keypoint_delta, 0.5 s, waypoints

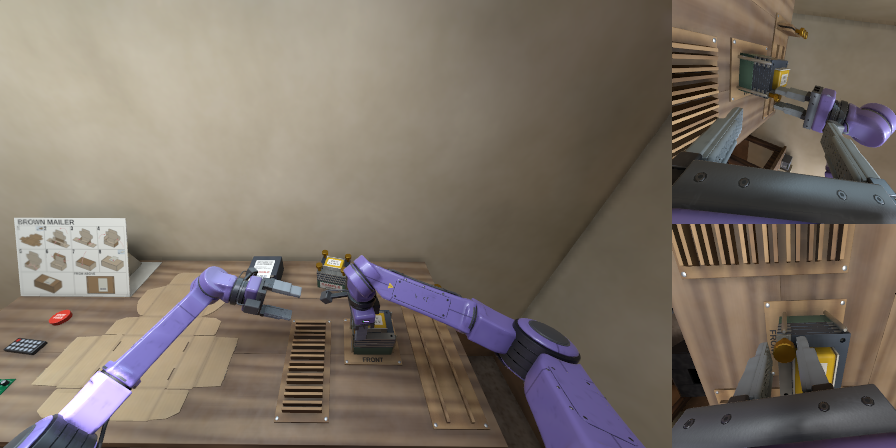R 63 598 370, 0 100 0, -14 0 99, 31. L -121 528 400, 94 34 -1, 34 -94 0, 94. Base. Camera 1565, 0 56 83, 100 0 0

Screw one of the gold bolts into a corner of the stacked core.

R486500504499500504501500496 L499501501502495497500503499 B500500500
